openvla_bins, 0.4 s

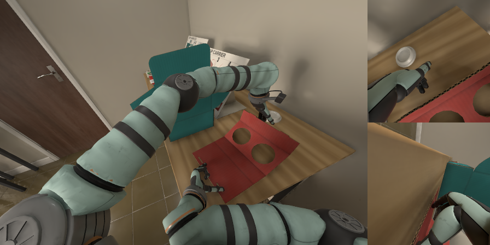R 100 192 435, 82 11 56, -41 -58 71, 60, tips 6 -10 103, 9 89 103, 6 37 63. L 289 17 501, -23 92 30, -76 2 -65, 0, tips 55 -80 67, 19 -61 86, 4 -64 90. Base. Head 34 29. Camera 1249, -15 -74 -66

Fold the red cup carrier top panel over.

128 128 128 128 128 128 141 133 129 127 130 127 128 128 128 128 122 131 127 128 128 128 0 128 128 128 128 128 128 128 128 128 128 128 128 128 128
